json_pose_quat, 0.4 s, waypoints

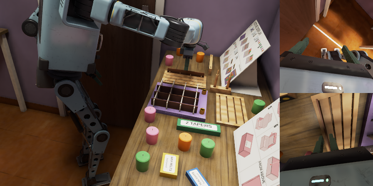R 537 -193 862, 1 0 -100, -59 -81 0, 20. L 138 196 637, 52 -16 -84, -18 -98 7, 110. Base. Camera -141 -1168 1447, 32 77 -55, 93 -37 3
{"right": {"position": [0.537, -0.193, 0.862], "rotation": [0.000, 0.951, -0.309, 0.004], "gripper": 0.020}, "left": {"position": [0.138, 0.196, 0.637], "rotation": [0.061, 0.956, -0.078, 0.277], "gripper": 0.110}, "base": [0.000, 0.000, 0.000]}

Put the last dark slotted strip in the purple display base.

{"right": {"position": [0.537, -0.192, 0.831], "rotation": [0.000, 0.951, -0.308, 0.004]}, "left": {"position": [0.138, 0.196, 0.638]}}
